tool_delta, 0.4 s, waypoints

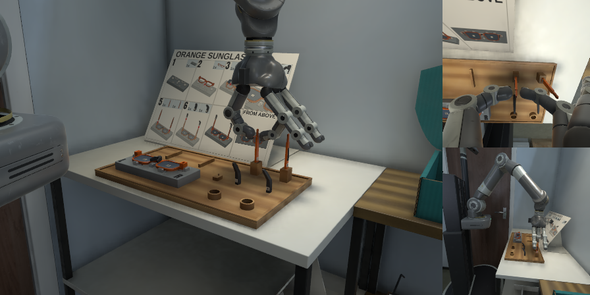R 79 210 774, 2 100 -1, 82 -2 -58, 13, tips 0 -19 158, 30 125 157, 0 17 160, -30 125 157. Camera 305, 0 29 96, 100 -1 0

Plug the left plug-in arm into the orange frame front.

R500500511500501500499t500501500i500500500m500500500r500500500
